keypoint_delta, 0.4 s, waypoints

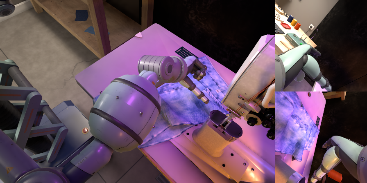R 191 478 325, 77 60 -24, 14 21 97, 72, tips 15 -12 123, 16 105 124, 6 44 74, -10 40 67. L -283 299 794, 96 25 -15, -14 -6 -99, 96, tips 15 12 123, 21 -106 124, 4 -106 125, -13 -107 122. Camera 685, -1 84 54, 100 1 0

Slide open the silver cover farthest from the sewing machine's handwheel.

R534526473501501506498499498t500500500i500500500m500500500r500499501 L500500500
